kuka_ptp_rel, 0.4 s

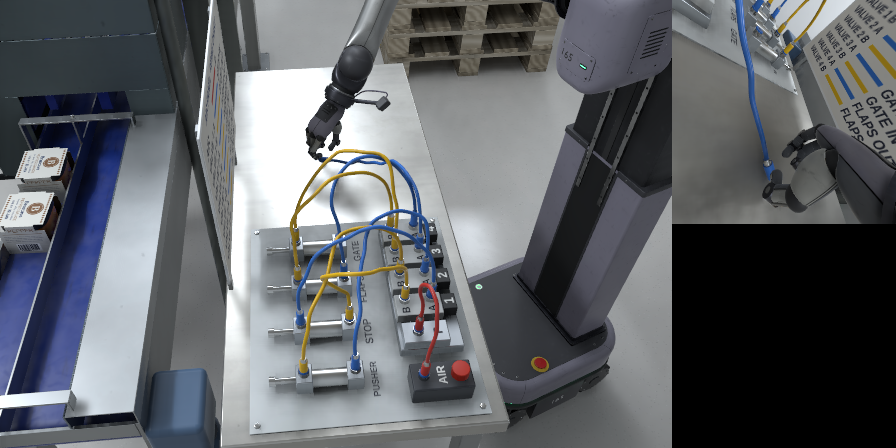R joints 98 58 51 98 59 25 -139, 536 -218 29, 2 -4 -100, 94 35 0, 11, tips 14 23 90, 15 56 91, 5 37 62, -8 34 55. Torso joints 847. Base. Camera 941 719 893, -29 -62 -73, -91 42 -1

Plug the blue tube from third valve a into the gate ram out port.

PTP_REL {A1 -2.33, A2 -1.20, A3 0.14, A4 -1.58, A5 -3.10, A6 -0.91, A7 2.93}
GRIP(10.5)
SET_index({index_x -0.2, index_y -0.6, index_z 0.9})
SET_middle({middle_x 0.6, middle_y 0.0, middle_z 1.1})
